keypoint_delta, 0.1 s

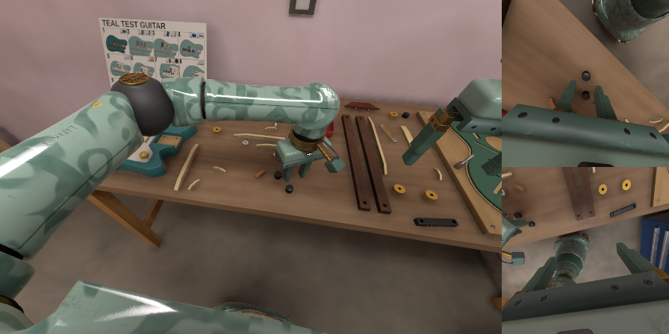R 317 239 198, 0 100 0, 98 0 -17, 110. L 114 420 303, -1 100 0, -95 -1 -30, 34. Base. Head 10 52. Camera 1359, 0 79 62, 100 0 0

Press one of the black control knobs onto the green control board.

R499500500 L499509501502500500502499500 B500500500 E500500
